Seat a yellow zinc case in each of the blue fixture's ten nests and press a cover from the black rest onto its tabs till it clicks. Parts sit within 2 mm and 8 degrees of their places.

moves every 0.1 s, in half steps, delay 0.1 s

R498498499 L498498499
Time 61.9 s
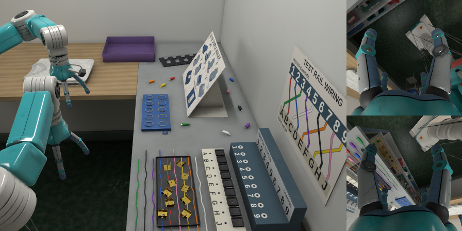C535 R426650412500600500462500592126t500427623i572500623m500572623r428500623e428609340 L410648490500600500537501407126t500573623i573500623m500427623r427500623e365605546

B500500502
B500500507
B500500516
B501500525
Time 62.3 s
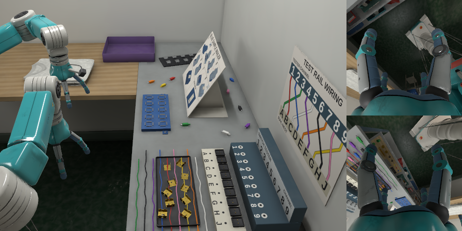C535 R427650414500600500460500592126t500427623i572500623m500572623r428500623e430609342 L409648491500600500539501408126t500573623i573500623m500427623r427500623e363605546

R496496502 L494496501 B501501532
B501502538
B501503544
B501505549
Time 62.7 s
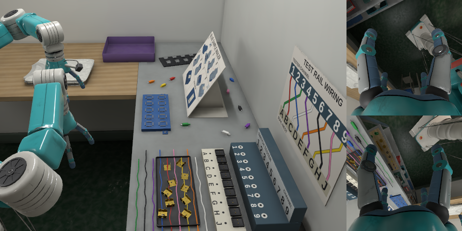C535 R429650425500600500450500587126t500427623i572500623m500572623r428500623e440609354 L402648500500600500549501413126t500573623i573500623m500427623r427500623e351605549

B502507554
L499498502 B502508559
R499498502 B502510562
B502512567
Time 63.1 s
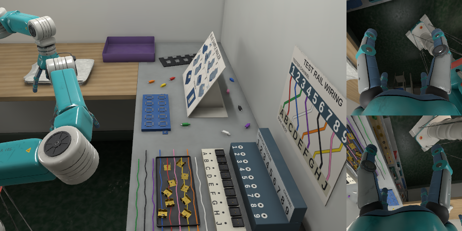C535 R430650443500600500435500576126t500427623i572500623m500572623r428500623e454609376 L390648512500600500564501423126t500573623i573500623m500427623r427500623e330605551

B503515570
L499498502 B504517573
B504519575
B504522571
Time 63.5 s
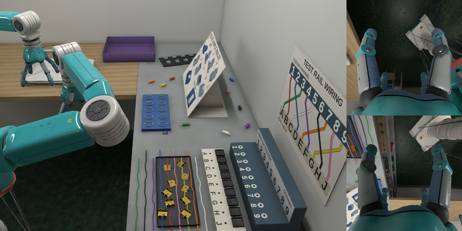C535 R426650468500600500418500557126t500427623i572500623m500572623r428500623e467609409 L371648525499600500581501441126t500573623i573500623m500427623r427500623e303605548

B504525567
R500498500 B504528568
B503531565
B502534559
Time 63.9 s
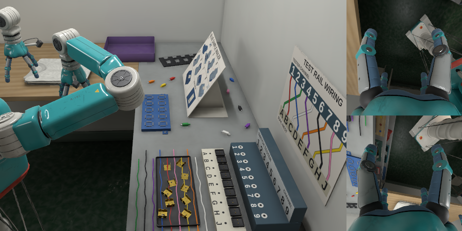C535 R417650493500600500406500535126t500427623i572500623m500572623r428500623e471609446 L349648534500600500593500464126t500573623i573500623m500427623r427500623e278605539

B502536558
B502540554
B502542549
R498498499 B501544546
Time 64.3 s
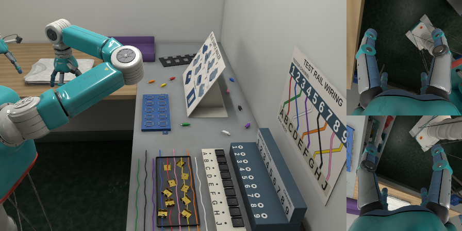C535 R404650513500600500401500513126t500427623i572500623m500572623r428500623e468609479 L328648537500600500599500486126t500573623i573500623m500427623r427500623e258605526

B500547541
B500550534
B500552528
B499554522
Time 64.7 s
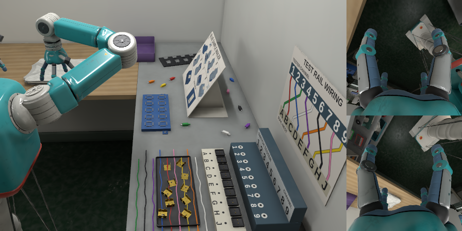C535 R391650527500600500400500495126t500427623i572500623m500572623r428500623e460609505 L313648537500600500600500503126t500573623i573500623m500427623r427500623e245605515

R501498498 B498556516
B498557511
B497558516
B497558517
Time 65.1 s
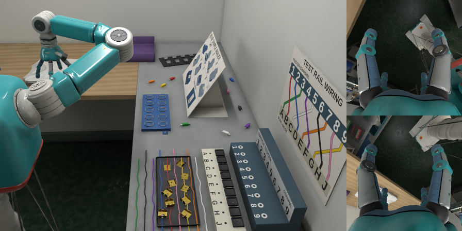C535 R388650530500600500400500491126t500427623i572500623m500572623r428500623e457609510 L309648537500600500600501507126t500573623i573500623m500427623r427500623e243605511

B498558519
B501558516
B507559500
R499498502 B516560469
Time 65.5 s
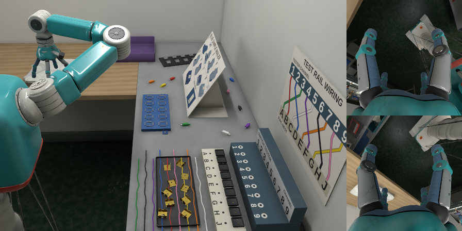C535 R382650533500600501401500485126t500427623i572500623m500572623r428500623e453609519 L303647536500600500599500514126t500573623i573500623m500427623r427500623e239605506

L505500503 B523559448
R506498499 B528557434
B534555425
R501498498 B540552417
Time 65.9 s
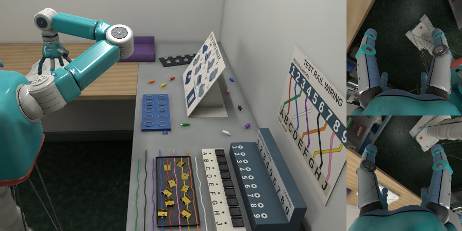C535 R389649537500600501400500493126t500427623i572500623m500572623r428500623e457609518 L310648547500600500600500505126t500573623i573500623m500427623r427500623e242605520

L503500507 B545550408
B549547400
R501498498 B551543396
B552539395
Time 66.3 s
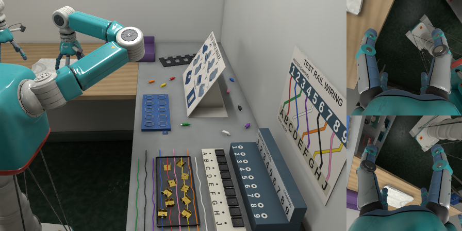C535 R407650545500600501401500515126t500427623i572500623m500572623r428500623e469609510 L332648572499600500599501483126t500573623i573500623m500427623r427500623e261605563

B552535394
R503500502500502500500 L504498501 B550531393
R501498498 B549527394
B547523399
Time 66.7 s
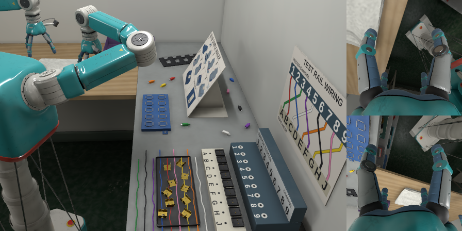C535 R427650549500600501408500539126t500427623i572500623m500572623r428500623e479609500 L361648593499600500592501461126t500573623i573500623m500427623r427500623e290605601

B545519403
B542516407
B539512414
B534509422
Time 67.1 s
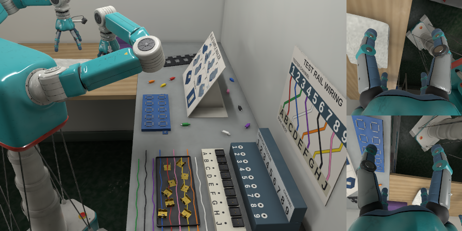C535 R443650549500600500417500556126t500427623i572500623m500572623r428500623e485609490 L387648604499600500582501443126t500573623i573500623m500427623r427500623e319605626

B529507430
B523505439
B517503448
R498496496500498500500 B510501466
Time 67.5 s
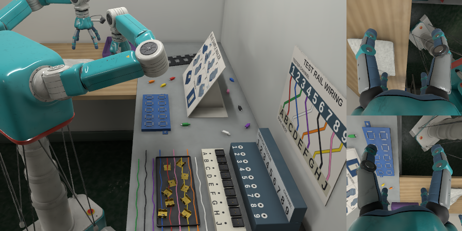C535 R452650546500600500425500566126t500427623i572500623m500572623r428500623e487609484 L403648608499600500575501434126t500573623i573500623m500427623r427500623e336605636

L495496497
hold
L494496498
hold
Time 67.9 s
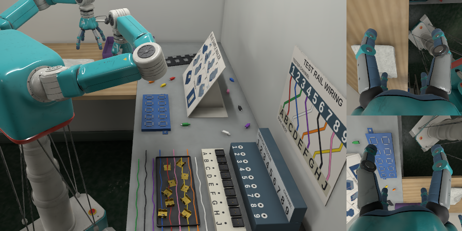C535 R454650543500600500427500568126t500427623i572500623m500572623r428500623e486609478 L407648607500600500572501431126t500573623i573500623m500427623r427500623e344605639

hold
hold
hold
R505502489500520500500t500502500i498500500m500498500r502500500 B500500500
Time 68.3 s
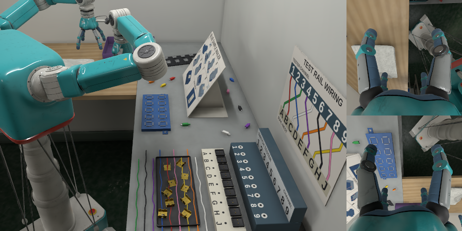C535 R454650543500600500427500568126t500427623i572500623m500572623r428500623e486609479 L407648607499600500572501431126t500573623i573500623m500427623r427500623e344605640

R516510477500540500500t500511500i489500500m500489500r511500500
R528520466500548500500t500512500i488500500m500488500r512500500
R535526456500550500500t500510499i490500499m500490499r510500499
R539528449500552500500t500507499i490500499m500490499r510500499
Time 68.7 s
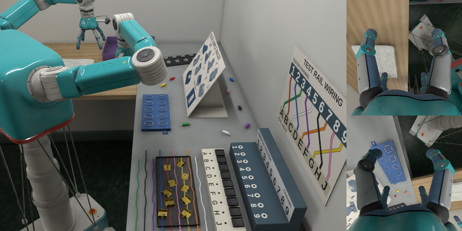C535 R460654536500600500454500589107t500440623i560500623m500560623r440500623e485610469 L407648607499600500572501431126t500573623i573500623m500427623r427500623e344605640

R542528449500554500500t500506500i489500500m500489500r511500500
R540530448498556499500t500505500i488500500m500488500r512500500
R539530449499558497500t500505500i488500500m500488500r512500500
R541528450501560498500t500507500i488500500m500488500r512500500
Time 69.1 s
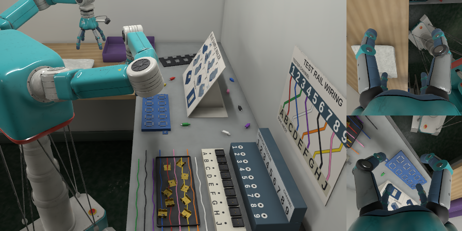C535 R469661525501600500496500600086t500447623i547500623m500547623r453500623e482611454 L407648607499600500572501431126t500573623i573500623m500427623r427500623e344605640

R542528449500560500500t500508500i488500500m500488500r512500500
R542530449500560500500t500509500i488500500m500488500r512500500
R539530449500562500500t500509500i488500500m500488500r512500500
R539528449500564500500t500512500i488500500m500488500r512500500
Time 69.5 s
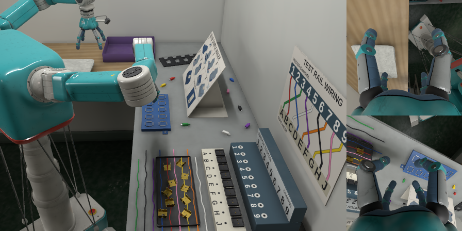C535 R478668515500600500536500593065t500456623i534500623m500534623r466500623e478611444 L407648607499600500572501431126t500573623i573500623m500427623r427500623e344605640

R541528450500564500500t500512500i493500500m500493500r507500500
R542530449500562500500t500512500i495500500m500495500r505500500
R542530449498562499500t500512500i496500500m500496500r504500500
R541528450498562499500t500508498i486500495m500486495r514500495
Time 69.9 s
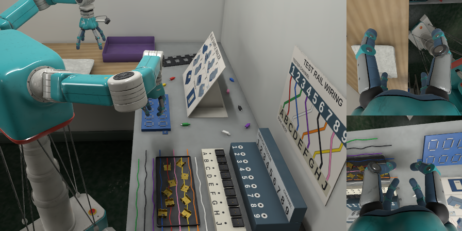C535 R489676503500600500580500560039t500473623i525500623m500525623r475500623e472609434 L407648607499600500572501431126t500573623i573500623m500427623r427500623e344605640

R541528450500562500500t500502500i498500500m500498500r502500500
R542528449501562498500t500507497i490500496m500490496r510500496
R540530448501560498500t500518492i479500488m500479488r521500488
R539530449500558500500t500501500i499500500m500499500r501500500
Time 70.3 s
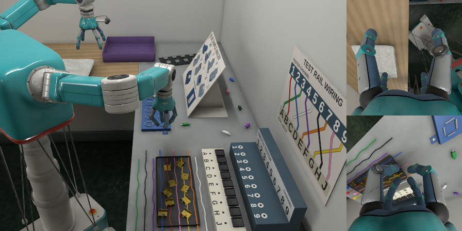C535 R498683492500600500599500517014t500484619i511500618m500511618r489500618e468608429 L407648607500600500572501431126t500573623i573500623m500427623r427500623e344605640

R541530450498556499500t500493504i512500505m500512505r488500505
R541530450498556499500t500490505
R541532450500554500500
R537538455501552498500
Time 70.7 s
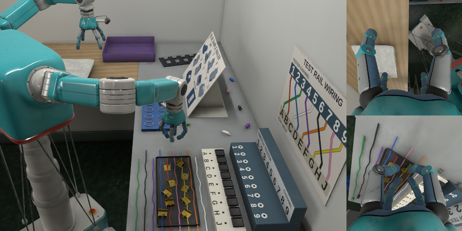C535 R508690481499600500596500474031t500477623i521500623m500521623r479500623e467609428 L407648607500600500572501431126t500573623i573500623m500427623r427500623e344605640

R531544461501548498500
R521552473500542500500
R510554485500532500500
R503540495498518499500
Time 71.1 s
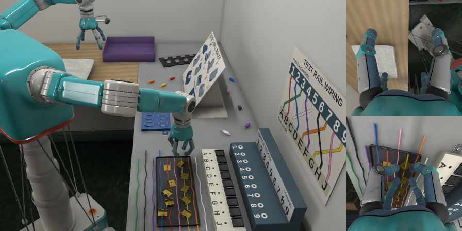C535 R513702475499600500583501445032t500477623i523500623m500523623r477500623e469612429 L407648607500600500572501431126t500573623i573500623m500427623r427500623e344605640

R501522498
R498508499
hold
hold
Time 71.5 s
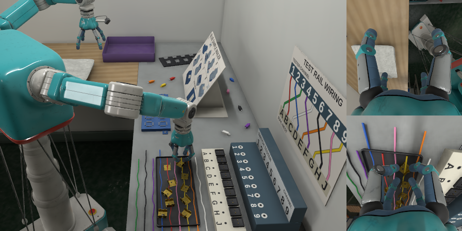C535 R513705475500600499582500442032t500477623i523500623m500523623r477500623e470614430 L407648607499600500572501431126t500573623i573500623m500427623r427500623e344605640

hold
hold
hold
hold
R498494499
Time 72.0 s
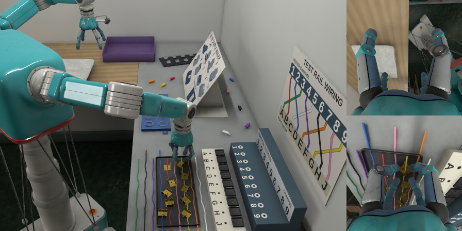C535 R513705475500600499582500442032t500477623i523500623m500523623r477500623e470614430 L407648607499600500572501431126t500573623i573500623m500427623r427500623e344605640

hold
hold
hold
R499508494
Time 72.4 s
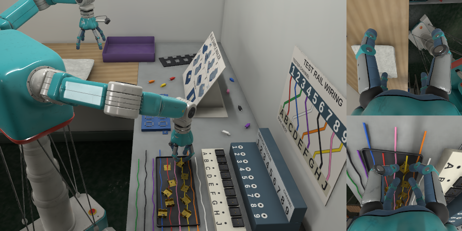C535 R513705475500600499582500442032t500477623i523500623m500523623r477500623e470614430 L407648607499600500572501431126t500573623i573500623m500427623r427500623e344605640

R497520491503498499500
R497522493
R499518497500500500500
R501514498
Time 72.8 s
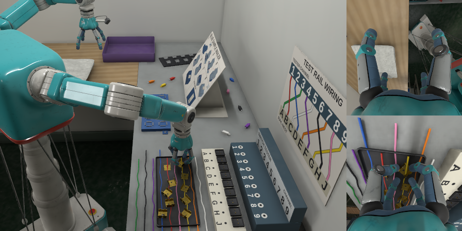C535 R513710474500600500582500443032t500477623i523500623m500523623r477500623e471615430 L407648607500600500572501431126t500573623i573500623m500427623r427500623e344605640

R501508498
R498502499
hold
hold
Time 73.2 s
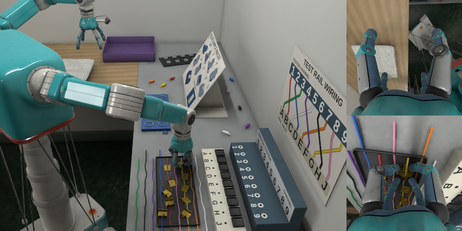C535 R513711474500600500582500443032t500477623i523500623m500523623r477500623e471616430 L407648607500600500572501431126t500573623i573500623m500427623r427500623e344605640

hold
Rt500505500i495500500m500495500r505500500
hold
Rt500505500i495500500m500495500r505500500
Rt500501499i498500499m500498499r502500499
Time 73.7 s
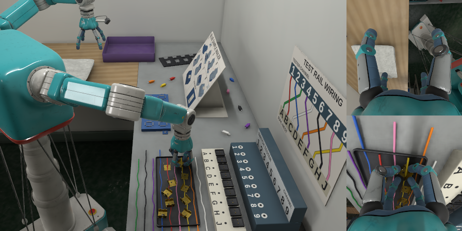C535 R513711474500600500582500443024t500481623i518500623m500519623r482500623e471616430 L407648607500600500572501431126t500573623i573500623m500427623r427500623e344605640

Rt500504498i494500497m500493497r506500497
Rt500506497i493500496m500491496r507500496
R498492499m500492497
R498478499i497500499r503500499
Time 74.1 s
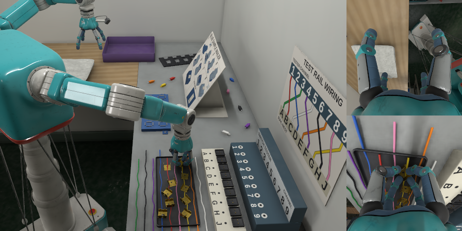C535 R513711474500600500582500443022t500482623i512500620m500518623r488500620e471616430 L407648607499600500572501431126t500573623i573500623m500427623r427500623e344605640

R496464509500488500500
R491454528500470500500
R482458555500454500500
R472476587500446500500e523508527
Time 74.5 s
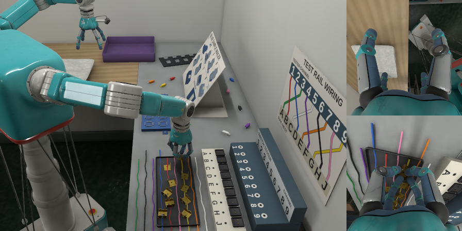C535 R511702480500600500592500461022t500482623i511500620m500518623r489500620e471614430 L407648607500600500572501431126t500573623i573500623m500427623r427500623e344605640

R465492609500442500500e537522545
R464496618500440500500e542526555
R461498618500438500500
R461498618500436500500
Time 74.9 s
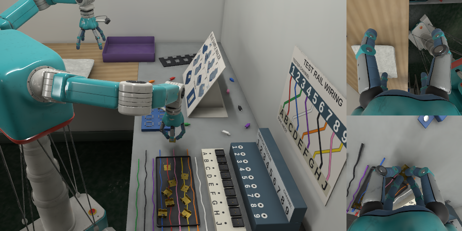C535 R503701506500600500600500506022t500482623i511500620m500518623r489500620e480619443 L407648607499600500572501431126t500573623i573500623m500427623r427500623e344605640

R461498618502436501500
R463496620502434501500
R464498618500434500500
R463498620500434500500e523526605
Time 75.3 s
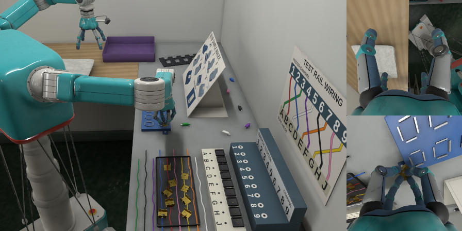C535 R494702532500600500584500554022t500482623i511500620m500518623r489500620e487627463 L407648607500600500572501431126t500573623i573500623m500427623r427500623e344605640

R461496618500434500500e513520610
R461496618501434498500e504520609
R461498618503436499500e494518612
R462498617502438501500
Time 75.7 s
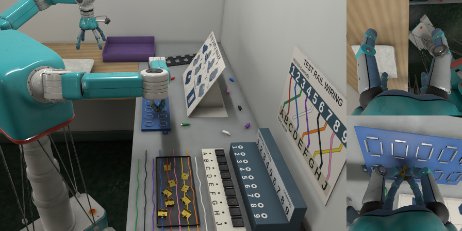C535 R485702559500600500547500588022t500482623i511500620m500518623r489500620e488631488 L407648607499600500572501431126t500573623i573500623m500427623r427500623e344605640

R463496615500442500500
R463498608500444500500
R469500592503450499500
R475506572503458499500
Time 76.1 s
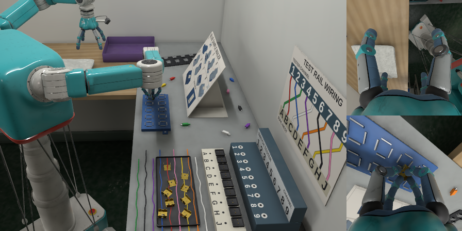C535 R477702583499600500507500600022t500482623i511500620m500518623r489500620e481635511 L407648607499600500572501431126t500573623i573500623m500427623r427500623e344605640

R484512545501472498500
R494514520
R499510504
R498504499
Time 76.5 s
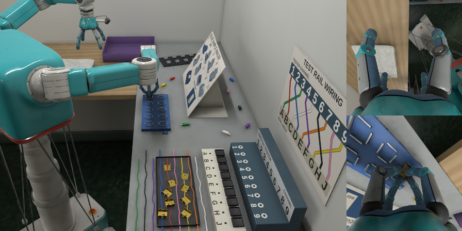C535 R475705589500600500494500600022t500482623i511500620m500518623r489500620e477637518 L407648607499600500572501431126t500573623i573500623m500427623r427500623e344605640

hold
hold
hold
hold
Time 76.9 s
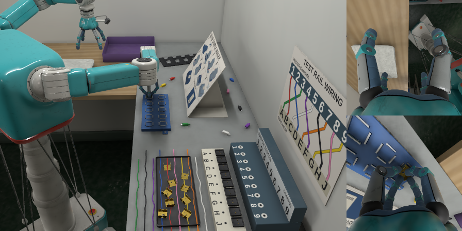C535 R475705589500600500494500600022t500482623i511500620m500518623r489500620e477638518 L407648607499600500572501431126t500573623i573500623m500427623r427500623e344605640

hold
R499500502500498500500
R499502504
R501504503
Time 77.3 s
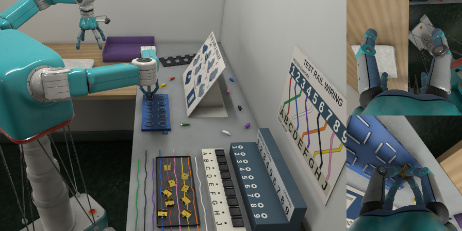C535 R475706590500600500494500600022t500482623i511500620m500518623r489500620e476638518 L407648607499600500572501431126t500573623i573500623m500427623r427500623e344605640

R502504501
R500504500
R498504499
R498504499
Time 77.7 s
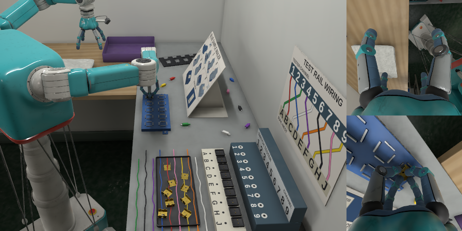C535 R475707590500600500494500600022t500482623i511500620m500518623r489500620e476639519 L407648607499600500572501431126t500573623i573500623m500427623r427500623e344605640

R498502499
R498500499
hold
hold
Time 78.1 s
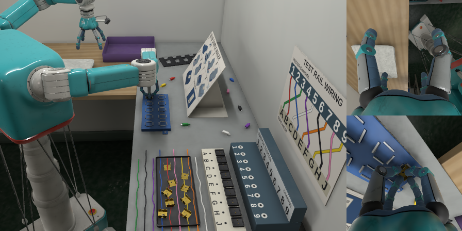C535 R475708590500600500494500600022t500482623i511500620m500518623r489500620e476639519 L407648607499600500572501431126t500573623i573500623m500427623r427500623e344605640

Rt500502499m500496498
Rt500499500m500499500
Rt500499500i502500500m500502500r498500500
Rt500498500i503500500m500503500r497500500
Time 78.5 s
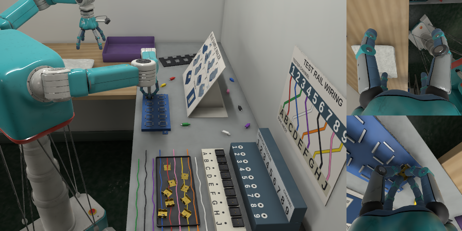C535 R475708590500600500494500600024t500481623i511500620m500518623r489500620e476639519 L407648607499600500572501431126t500573623i573500623m500427623r427500623e344605640

Rt500497500i504500500m500503500r496500500
hold
Ri505500502m500502500r495500502
Ri506500503r494500503
